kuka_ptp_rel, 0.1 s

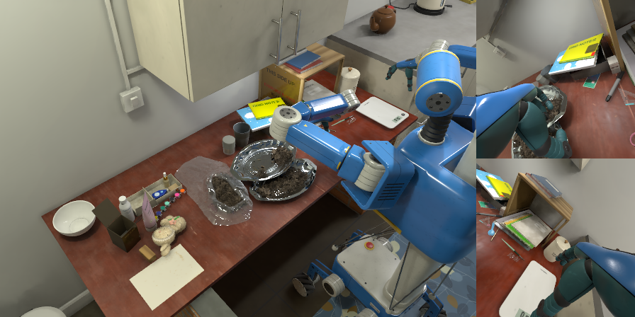R joints 73 127 -66 130 -81 53 -152, 430 -399 242, 0 0 -100, 100 0 0, 96, tips 15 -12 123, 21 106 124, 4 106 125. L joints 90 41 -78 119 69 -111 136, 482 55 131, 0 1 -100, -72 -69 -1, 29, tips 16 -17 107, 16 -77 107, 6 -44 74. Torso joints 446. Base. Camera -324 1025 1179, 58 -41 -70, -58 -81 0

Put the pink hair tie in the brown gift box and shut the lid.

R: PTP_REL {A1 -0.06, A2 -0.02, A3 -0.10, A4 0.04, A5 -0.11, A6 -0.13, A7 0.04}
L: PTP_REL {A1 2.57, A2 -4.16, A3 -3.83, A4 -3.62, A5 2.27, A6 2.49, A7 3.09}
L: GRIP(29.2)
